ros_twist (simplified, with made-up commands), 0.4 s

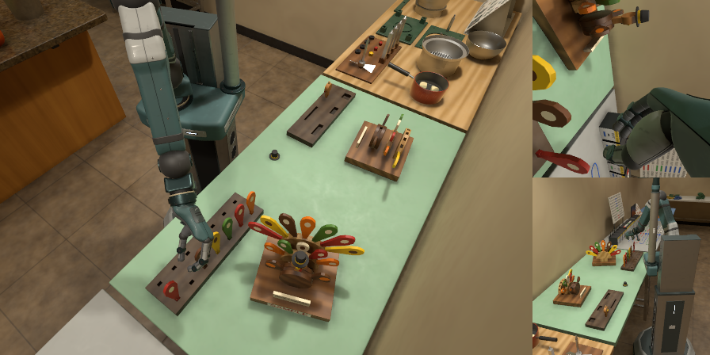R 558 272 188, 67 -18 -72, 31 95 4, 23, tips 16 27 125, 21 66 125, 4 66 126. Base. Camera 801 528 920, -58 -16 -80, -27 96 1

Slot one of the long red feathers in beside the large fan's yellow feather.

twist: {linear: {x: 0.056, y: -0.064, z: -0.050}, angular: {x: -0.10, y: -0.10, z: -0.05}}
gripper: {position: 0.024}
thumb: {thumb_x: 0.000, thumb_y: 0.000, thumb_z: 0.000}
index: {index_x: 0.000, index_y: 0.000, index_z: 0.000}
middle: {middle_x: 0.000, middle_y: 0.000, middle_z: 0.000}
cmd_vel: {linear: {x: 0.000, y: 0.000}, angular: {z: 0.000}}
